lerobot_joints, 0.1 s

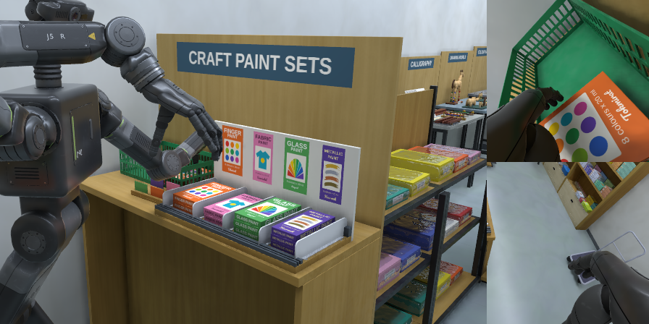R joints 4 122 18 119 106 -61 40, 383 -326 405, 0 0 -100, 100 0 0, 96, tips 15 -12 123, 21 106 124, 4 106 125, -13 107 122, -28 104 102. L joints 38 24 60 68 -60 -98 67, 232 705 49, -4 -6 -100, 81 -58 0, 96, tips 15 25 116, 21 -118 117, 4 -119 118, -13 -119 114, -28 -116 93. Torso joints 380. Base. Camera 516 -1160 613, -3 96 -26, 100 3 2
{"right_j1.pos": 3.5, "right_j2.pos": 122.0, "right_j3.pos": 18.1, "right_j4.pos": 119.2, "right_j5.pos": 105.7, "right_j6.pos": -61.1, "right_j7.pos": 39.6, "right_grip.pos": 100, "right_thumb_x.pos": 15.0, "right_thumb_y.pos": -12.0, "right_thumb_z.pos": 123.1, "right_index_x.pos": 21.1, "right_index_y.pos": 105.7, "right_index_z.pos": 124.2, "right_middle_x.pos": 4.0, "right_middle_y.pos": 106.3, "right_middle_z.pos": 125.3, "right_ring_x.pos": -12.5, "right_ring_y.pos": 106.7, "right_ring_z.pos": 121.6, "right_little_x.pos": -28.1, "right_little_y.pos": 104.4, "right_little_z.pos": 102.2, "left_j1.pos": 38.1, "left_j2.pos": 24.3, "left_j3.pos": 60.5, "left_j4.pos": 68.4, "left_j5.pos": -60.4, "left_j6.pos": -98.4, "left_j7.pos": 66.7, "left_grip.pos": 100, "left_thumb_x.pos": 15.5, "left_thumb_y.pos": 24.5, "left_thumb_z.pos": 115.7, "left_index_x.pos": 20.9, "left_index_y.pos": -117.8, "left_index_z.pos": 116.8, "left_middle_x.pos": 3.9, "left_middle_y.pos": -118.6, "left_middle_z.pos": 118.4, "left_ring_x.pos": -12.6, "left_ring_y.pos": -119.2, "left_ring_z.pos": 114.1, "left_little_x.pos": -28.5, "left_little_y.pos": -115.8, "left_little_z.pos": 93.3, "t1.pos": 379.8, "forward.pos": 0.0, "left.pos": 0.0, "turn_left.pos": 0.0}

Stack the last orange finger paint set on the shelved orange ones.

{"right_j1.pos": 3.6, "right_j2.pos": 122.0, "right_j3.pos": 18.1, "right_j4.pos": 119.3, "right_j5.pos": 105.7, "right_j6.pos": -61.1, "right_j7.pos": 39.6, "right_grip.pos": 100, "right_thumb_x.pos": 14.9, "right_thumb_y.pos": -12.0, "right_thumb_z.pos": 123.1, "right_index_x.pos": 21.1, "right_index_y.pos": 105.6, "right_index_z.pos": 124.3, "right_middle_x.pos": 3.9, "right_middle_y.pos": 106.3, "right_middle_z.pos": 125.3, "right_ring_x.pos": -12.6, "right_ring_y.pos": 106.7, "right_ring_z.pos": 121.6, "right_little_x.pos": -28.2, "right_little_y.pos": 104.3, "right_little_z.pos": 102.2, "left_j1.pos": 37.8, "left_j2.pos": 24.7, "left_j3.pos": 60.8, "left_j4.pos": 68.5, "left_j5.pos": -60.2, "left_j6.pos": -98.2, "left_j7.pos": 66.4, "left_grip.pos": 100, "left_thumb_x.pos": 15.4, "left_thumb_y.pos": 24.3, "left_thumb_z.pos": 115.7, "left_index_x.pos": 20.9, "left_index_y.pos": -118.0, "left_index_z.pos": 116.7, "left_middle_x.pos": 3.9, "left_middle_y.pos": -118.8, "left_middle_z.pos": 118.4, "left_ring_x.pos": -12.6, "left_ring_y.pos": -119.1, "left_ring_z.pos": 114.1, "left_little_x.pos": -28.4, "left_little_y.pos": -115.7, "left_little_z.pos": 93.4, "t1.pos": 379.8, "forward.pos": 0.0, "left.pos": -0.3, "turn_left.pos": 0.0}
